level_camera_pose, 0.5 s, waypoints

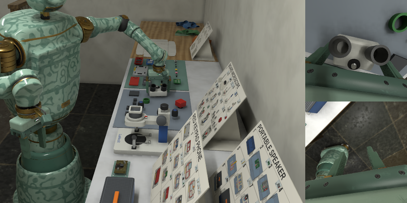R -336 588 844, 0 100 0, -45 0 -89, 53. L 54 793 1746, 0 100 0, -99 0 -13, 110. Base. Camera 826, 1 44 90, 100 -3 0
R416647461500600500455500411053 L513698686500600500401500487110 B500500500

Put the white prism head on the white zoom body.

L513700687500600500401500487070
